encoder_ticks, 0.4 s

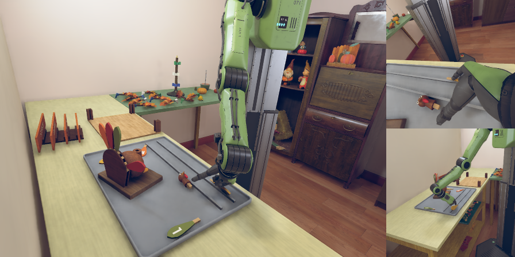R joints 31 6 33 -103 -109, 367 -275 55, -39 -61 -69, -54 76 -37, 68, tips 15 -12 123, 15 98 126, 7 43 74, -10 40 66. Torso joints 880. Base. Camera 998 -384 495, -92 7 -37, 5 100 6
2401,2116,2421,875,812,68,15,-12,123,15,98,126,7,43,74,-10,40,66,880,0,0,2048

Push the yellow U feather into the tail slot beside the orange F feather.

2380,2113,2483,835,818,71,15,-12,123,15,105,124,7,43,74,-10,40,66,880,0,0,2048
